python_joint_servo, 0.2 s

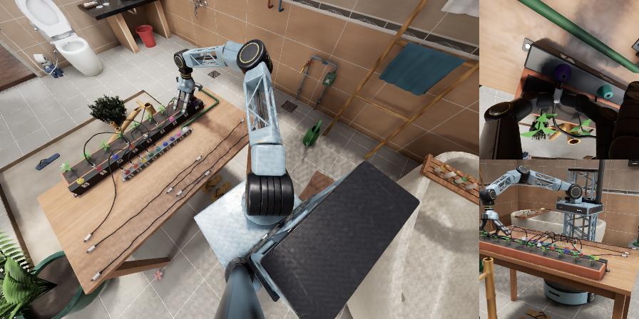R joints 39 72 61 69 -54 63 -107, 914 -103 72, 10 17 -98, -58 81 8, 10, tips 0 -21 158, 30 123 159, 0 12 161, -30 124 157. Torso joints 496. Base. Camera -8 163 830, 39 -30 -87, -61 -79 0
arm.servo_j([0.679, 1.256, 1.069, 1.210, -0.938, 1.093, -1.866])
arm.gripper.move(0.010)
arm.move_thumb(0.000, -0.021, 0.158)
arm.move_index(0.030, 0.123, 0.159)
arm.move_middle(0.000, 0.012, 0.161)
arm.move_ring(-0.030, 0.124, 0.157)
torso.move(0.496)
base.move(0.000, 0.000, 0.000)

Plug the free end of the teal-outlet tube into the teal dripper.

arm.servo_j([0.680, 1.257, 1.069, 1.208, -0.938, 1.094, -1.867])
arm.gripper.move(0.000)
arm.move_thumb(0.000, 0.000, 0.145)
arm.move_index(0.030, 0.117, 0.164)
arm.move_middle(0.000, -0.018, 0.136)
arm.move_ring(-0.030, 0.117, 0.164)
